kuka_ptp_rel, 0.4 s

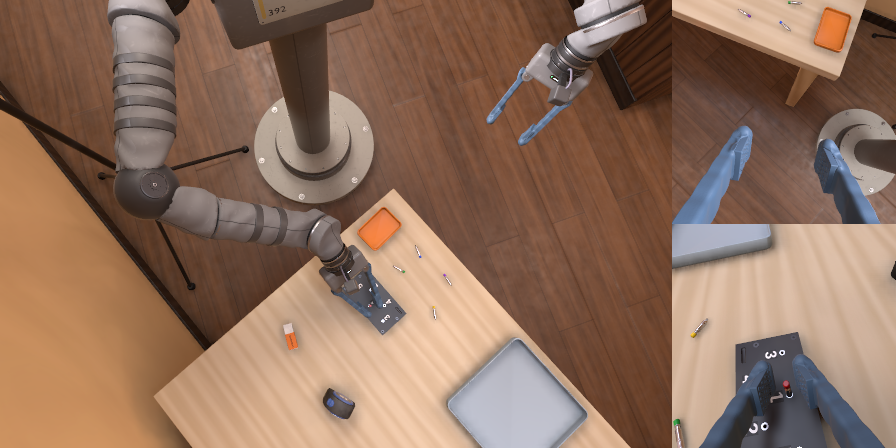R joints 89 21 -125 89 30 -46 -66, 703 -44 44, 74 26 -62, 33 -94 1, 18. L joints 42 78 -27 124 129 -101 18, 441 328 246, 24 -35 -91, -82 -57 0, 60. Camera 637 -111 1053, -14 5 -99, 32 95 0

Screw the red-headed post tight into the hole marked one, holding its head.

R: PTP_REL {A1 -1.27, A2 1.26, A3 -0.99, A4 -17.71, A5 -24.43, A6 49.70, A7 -22.44}
